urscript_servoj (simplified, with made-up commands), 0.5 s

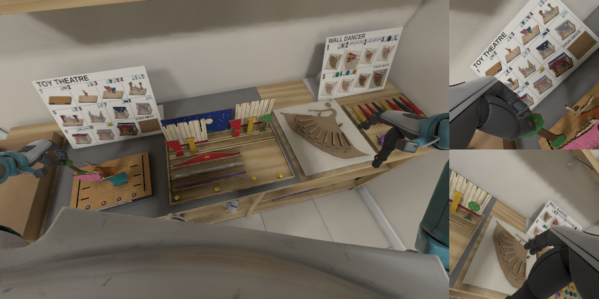R joints 10 26 14 133 31 -105 8, 395 -339 1074, 0 0 -100, 100 0 0, 96, tips 15 -12 123, 21 106 124, 4 106 125. L joints -37 45 34 101 48 -42 8, 306 588 926, 8 5 -100, -94 -34 -9, 0, tips 15 -41 125, 21 -55 125, 5 -55 126. Torso joints 428. Base. Head 7 60. Camera 100 8 1469, 50 6 -86, 12 -99 0
right: servoj([0.1744, 0.4554, 0.2521, 2.3265, 0.5355, -1.8258, 0.1435])
right: rq_move(0)
right: set_thumb([0.015, -0.012, 0.123])
right: set_index([0.021, 0.106, 0.124])
right: set_middle([0.004, 0.106, 0.125])
left: servoj([-0.6376, 0.7812, 0.5974, 1.7686, 0.8320, -0.7328, 0.1353])
left: rq_move(255)
left: set_thumb([0.015, -0.041, 0.125])
left: set_index([0.021, -0.055, 0.125])
left: set_middle([0.005, -0.055, 0.126])
set_torso([0.428])
set_base([0.000, 0.000, 0.0000])
set_head([0.1207, 1.0390])

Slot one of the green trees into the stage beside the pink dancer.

left: servoj([-0.6121, 0.7551, 0.5490, 1.7362, 0.8022, -0.6937, 0.1259])
left: set_thumb([0.015, -0.059, 0.118])
left: set_index([0.020, -0.043, 0.120])
left: set_middle([0.005, -0.048, 0.123])
